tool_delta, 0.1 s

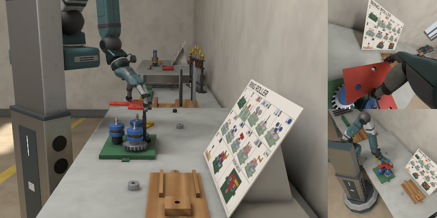R -92 272 1202, 7 100 5, 61 0 -79, 96, tips 15 -5 124, 22 113 119, 2 118 119. Base. Camera 437, 0 23 97, 100 -1 0

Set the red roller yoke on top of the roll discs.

R500499505501501500493t501526501i494489503m508487503 B500500500
